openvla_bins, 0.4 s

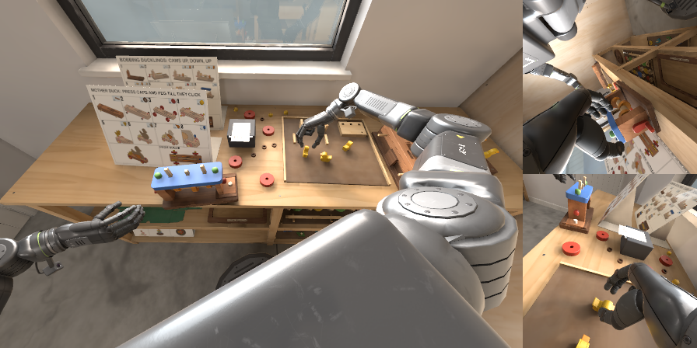R 193 -122 719, -9 79 61, -98 -18 10, 33, tips 15 23 124, 23 71 125, 6 71 125, -10 40 66, -22 39 60. L -391 105 513, 25 -59 76, -95 -31 7, 59, tips 15 -10 124, 22 -84 125, 4 -84 125, -12 -85 122, -27 -86 109. Base. Head -27 55. Camera 603, 1 -55 -83

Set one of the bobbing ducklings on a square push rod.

130 129 130 126 129 130 87 128 128 128 128 128 128 128 128 128 128 128 128 128 128 128 128 128 128 128 128 128 158 128 128 128 128 128 128 128 128 128 128 128 128 128 128 128 128 128 128 128 128
